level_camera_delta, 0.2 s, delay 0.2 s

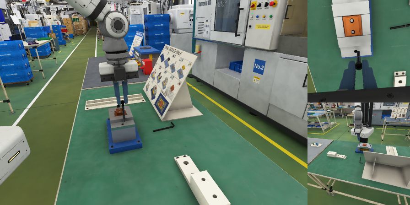R -111 236 565, 0 100 0, 97 0 26, 12. Base. Camera 405, -2 40 91, 100 4 0

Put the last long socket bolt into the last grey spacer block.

R493507499499499499488
